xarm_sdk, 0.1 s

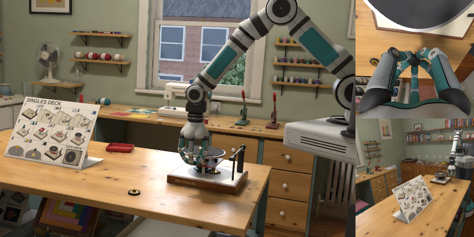R 492 294 126, 0 -1 -100, -95 32 0, 23, tips 0 -19 146, 19 -6 146, 11 16 146, -12 16 146, -19 -6 146. Base. Camera -570 1277 538, 75 -63 -17, -64 -77 5
arm.set_servo_cartesian([492.4, 293.7, 126.4, 179.9, -0.5, -108.8])
arm.set_gripper_position(124)
arm.move_thumb(0.0, -19.2, 145.9)
arm.move_index(18.6, -6.3, 145.9)
arm.move_middle(11.4, 15.5, 145.7)
arm.move_ring(-12.1, 16.2, 145.7)
arm.move_little(-18.6, -5.9, 146.1)
base.move(0.0, 0.0, 0.0)

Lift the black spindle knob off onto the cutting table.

arm.set_servo_cartesian([472.6, 324.9, 91.3, 179.8, 0.0, -111.1])
arm.set_gripper_position(43)
arm.move_thumb(0.0, -12.9, 142.7)
arm.move_index(8.3, -1.7, 140.8)
arm.move_middle(4.9, 6.4, 140.0)
arm.move_ring(-4.9, 7.2, 140.3)
arm.move_little(-6.6, -2.9, 139.6)
base.move(-0.1, 0.2, 0.0)
